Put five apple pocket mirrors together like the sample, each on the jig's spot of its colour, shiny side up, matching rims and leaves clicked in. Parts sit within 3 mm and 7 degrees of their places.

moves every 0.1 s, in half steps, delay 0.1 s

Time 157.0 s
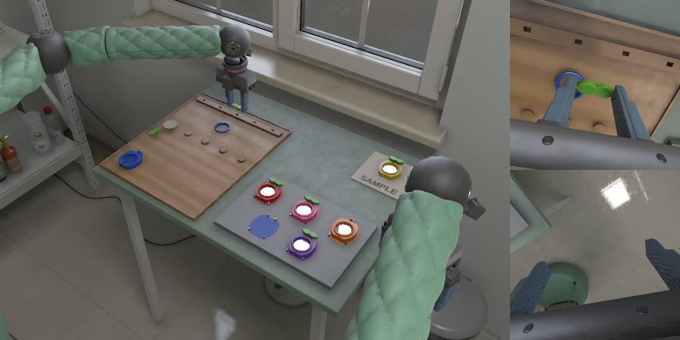C543 R561682383500600500557500418110e494653278 L484728571500600500580501440040e355674567

L558496410499502498500e575504465
L560496409e580504462
L560500409e583506458
L560498411
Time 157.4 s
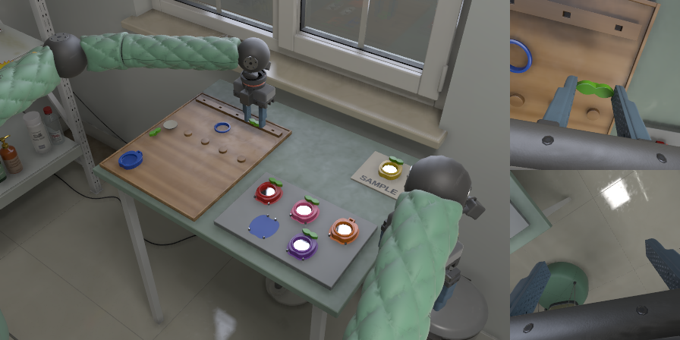C543 R560682383500600500557500418110e494653278 L497728552500600500580500439040e368674561

L561496407
L559496408
L560498409e583506441
Re506496513 L560496409e584502437
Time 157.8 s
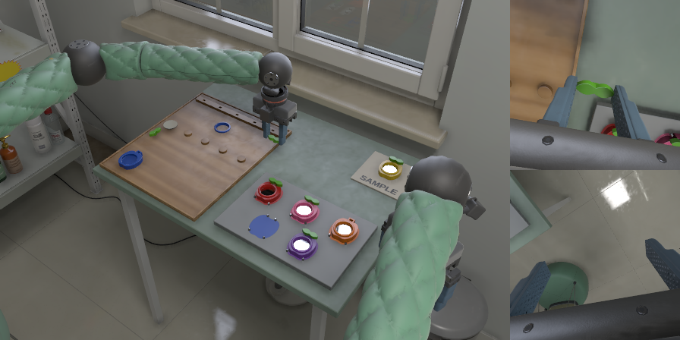C543 R561682383500600500557500418110e494653278 L510728532500600500580500439040e382674553

L560494409e583500435
L558500410
L560494411
L558498410
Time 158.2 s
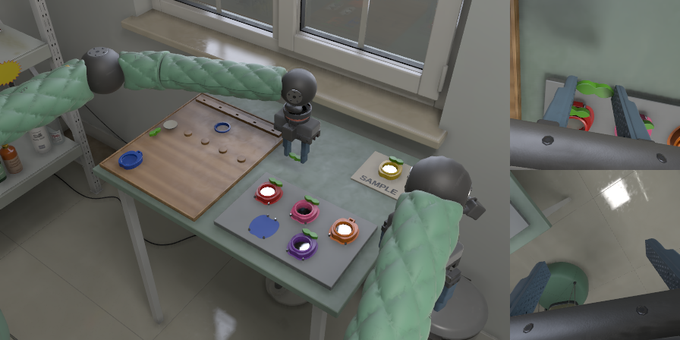C543 R561682383500600500557500418110e494653278 L524727513500600500580500439040e397673541

L558498410e580506415
Re510504516 L558496410e579502411
L560494409e577502403
L560498409
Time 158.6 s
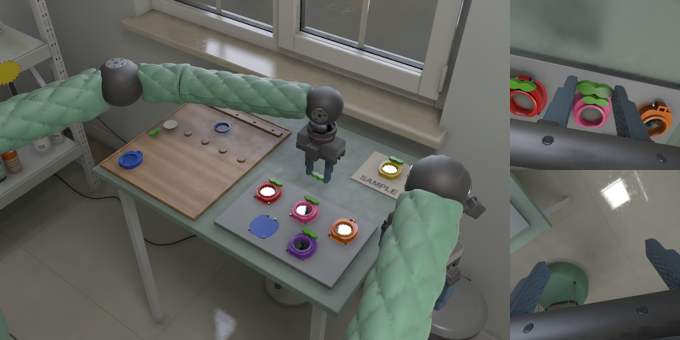C543 R560682383500600500557500418110e494652278 L537728494500600500580500439040e411673527

L558496412
L553502416
L546506427
L532510446e546512412
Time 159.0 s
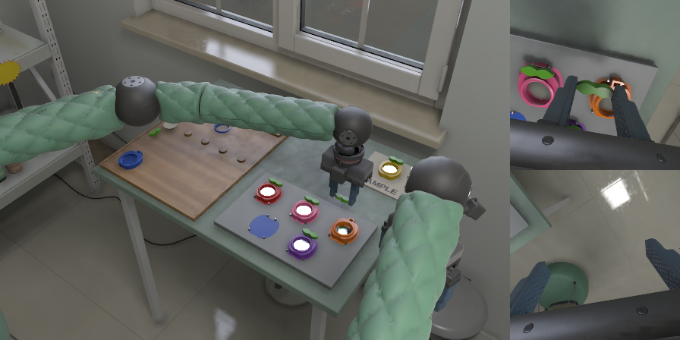C543 R561682383500600500557500418110e494653278 L549728475500600500580500439040e424674508

L519514468e532512434
L505508490
hold
hold
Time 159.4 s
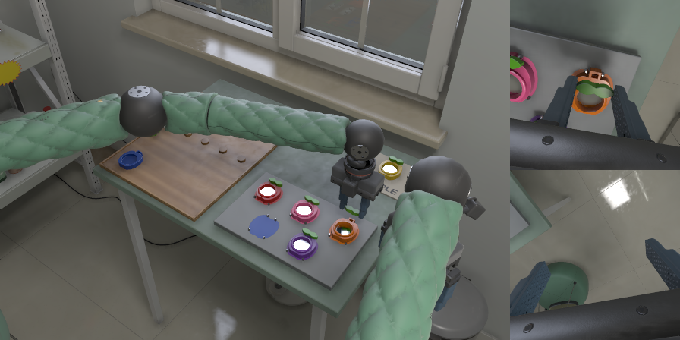C543 R560682383500600500557500418110e494653278 L553731469500600500580500440040e429675499

hold
L497502499
L497510499500498500500
L496518501
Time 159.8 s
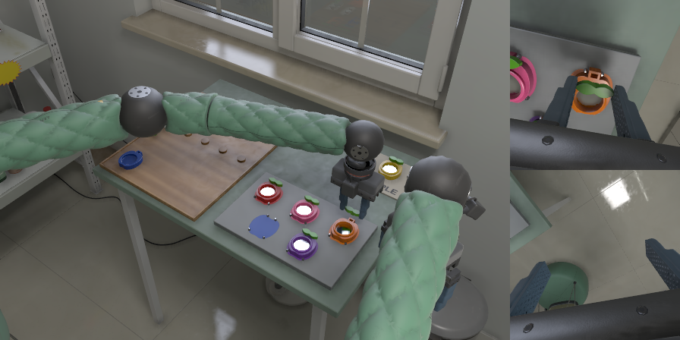C543 R560682383500600500557500418110e494653278 L554732469500600500580500440040e429675499

L496520501
L496518501
L496514499
L496510499
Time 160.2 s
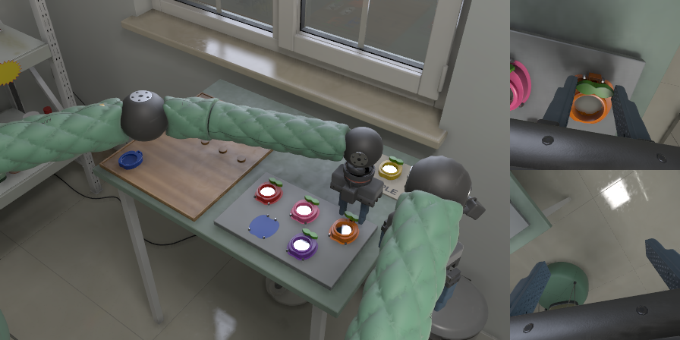C543 R561682383500600500557500418110e494653278 L554736469500600500580500440040e429677498

L496510499
hold
hold
L498502501
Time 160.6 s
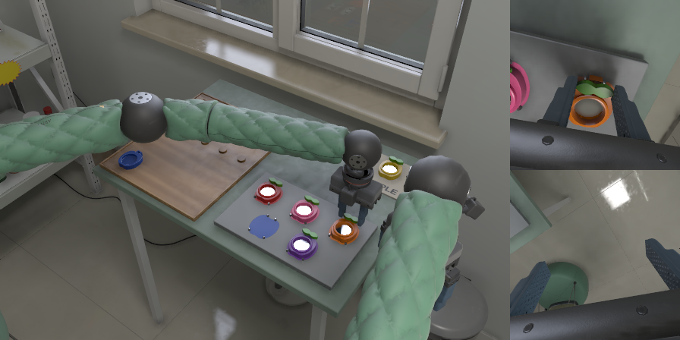C543 R560682383500600500557500418110e494653278 L553738469500600500580500440040e429679498

hold
L498500501
L498506501
L498514501
L498520501
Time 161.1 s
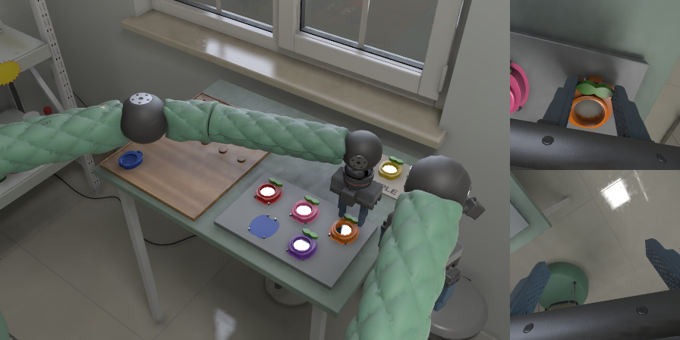C543 R560682383500600500557500418110e494653278 L553738469500600500580500440040e429679498

L498526501
hold
L497522499
L497508499
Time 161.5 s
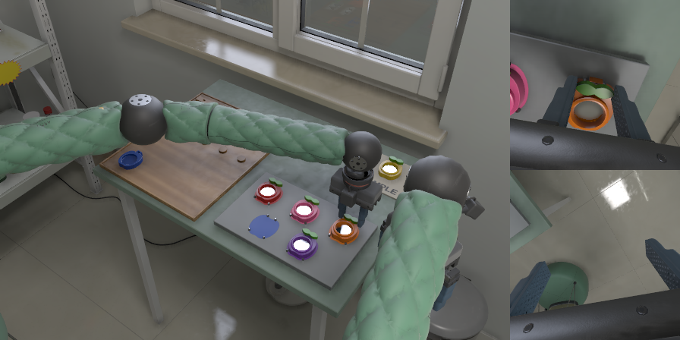C543 R560682383500600500557500418110e494653278 L553739469500600500580500440041e429680497

L496498499500502500500
L496494499
L496494499499502498500
hold
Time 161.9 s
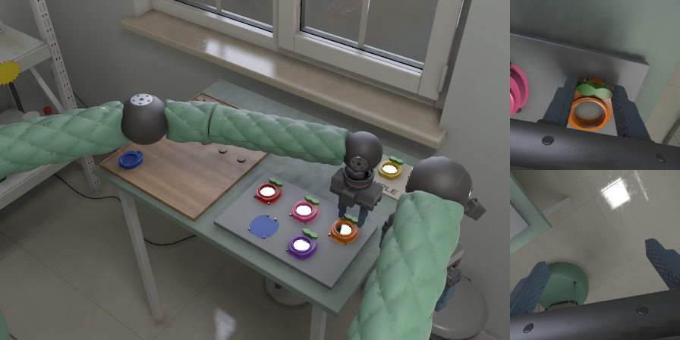C543 R561683383500600500557500418110e494653278 L553739469499600501580501440040e429679498

hold
L497494497498500501535
hold
hold
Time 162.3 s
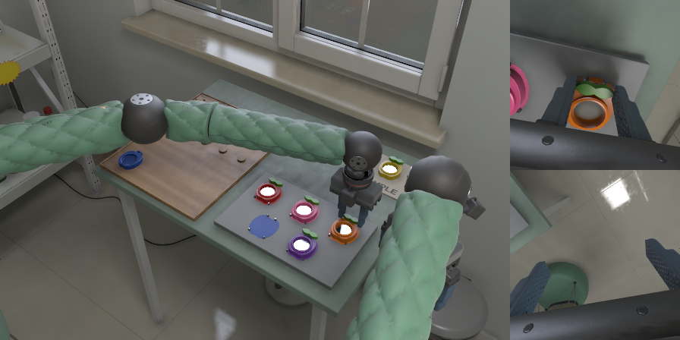C543 R560682383500600500557500418110e494653278 L553739469500600500579500439053e429679498

hold
L494492502e510500475
L486470507e507488489
L472446512e492478513
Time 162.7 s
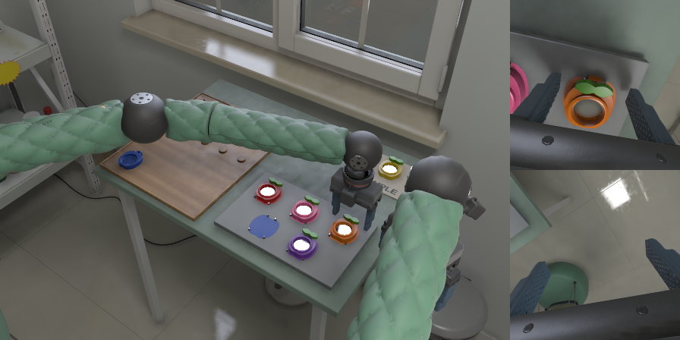C543 R561682383500600500557500418110e494653278 L553738469499600500579500439075e429679498

L443442524
L415456536
L402472547
L392488548500500500500e433508593
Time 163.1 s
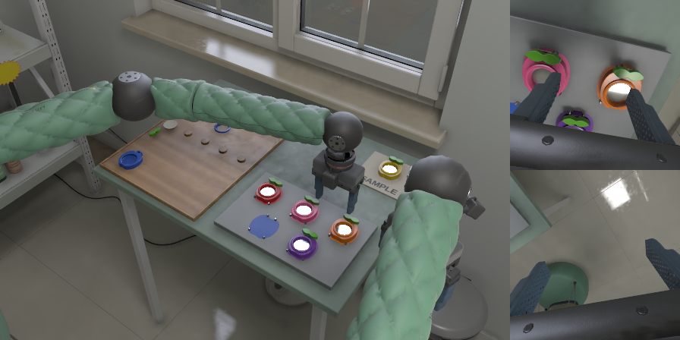C543 R560682383500600500557500418110e494653278 L540728475500600500579500439075e421674513

Re506500511 L391498546e431508588
L391496546e429506582
L392502548e428516574
L392496548e423512571
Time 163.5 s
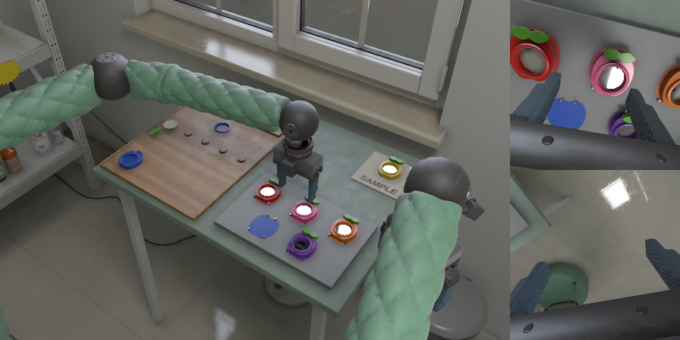C543 R560683383500600500557500418110e494653278 L518728485501600501579500439075e404673535

Re509502514 L389498547e422512569
L388500550e417508565
L394500548
L394496548
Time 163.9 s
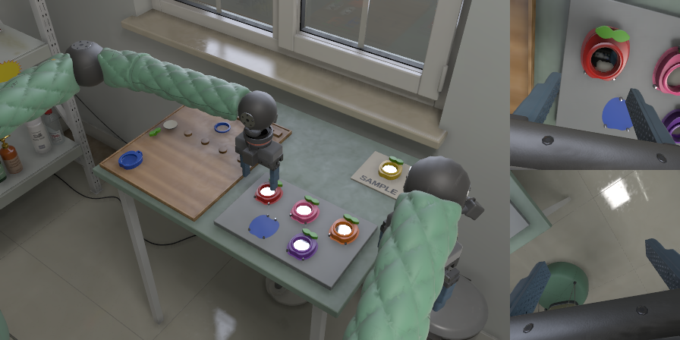C543 R560682383500600500557500418110e494654278 L496728495501600500579500439075e385674551

L391498546
L391500546
L394498548e409504542
L396498547e406498539
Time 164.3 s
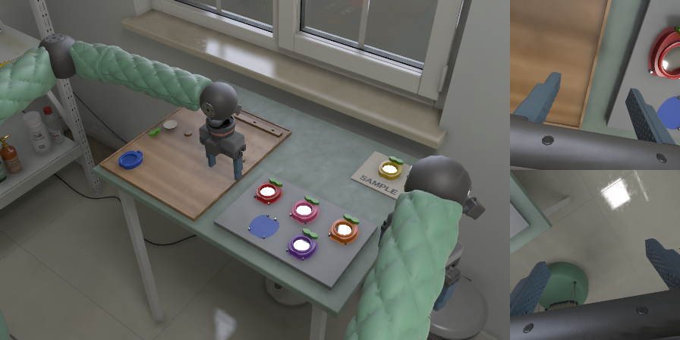C543 R560682383500600500557500418110e494654278 L473728504501600500579500439075e364675563

L394496548
L390500549
L392498548
L396498547
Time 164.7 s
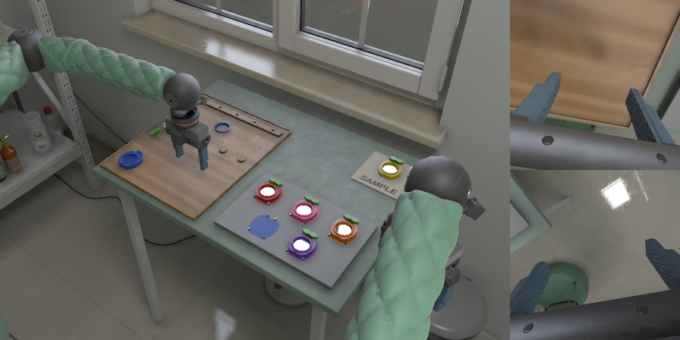C543 R560682383500600500557500418110e494653278 L451728514501600500579500439075e341675571

L392498548e390500519
Re506498513 L391498546
L391498546
L394498548
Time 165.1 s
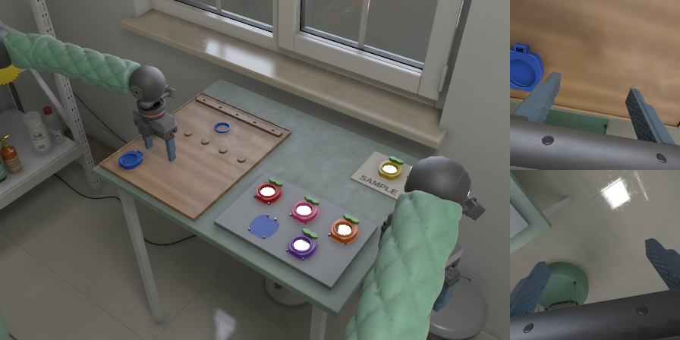C543 R561682383500600500557500418110e494654278 L429727524501600500579500439075e316674576

L401510543
L412516539
L438524528
L469526513
